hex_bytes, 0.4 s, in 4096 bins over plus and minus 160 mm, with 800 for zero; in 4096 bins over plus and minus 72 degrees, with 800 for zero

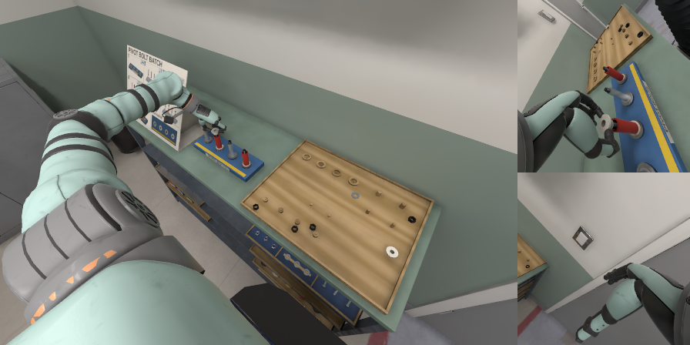R 506 75 -24, 0 100 0, 64 0 76, 81, tips 13 -10 103, 18 89 104, 3 90 105. L -180 484 587, 5 98 20, -98 0 22, 12, tips 14 -21 90, 14 -56 92, 5 -35 56. Base. Head 40 47. Camera 582, -4 77 63, 100 6 0

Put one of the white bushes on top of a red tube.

80080080080080080000080080080080080080080080080080D7FB812800800800E05800800800800800800800800800800800800800800
